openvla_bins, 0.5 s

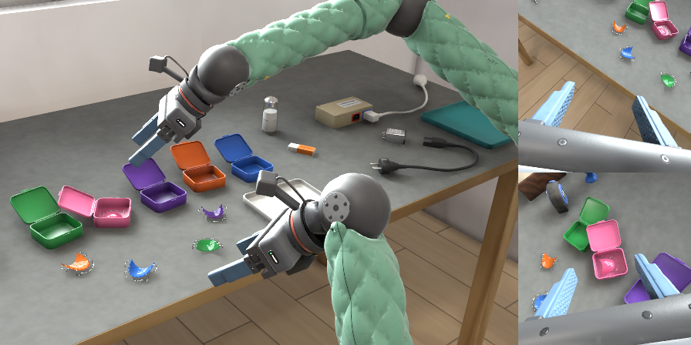R -213 -43 1233, -74 62 27, -9 -48 87, 76. L -36 123 968, -73 38 56, 42 -40 81, 76. Camera 1472, 6 -88 -46

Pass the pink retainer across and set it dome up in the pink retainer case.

144 114 122 129 128 133 175 128 128 128 128 128 128 176
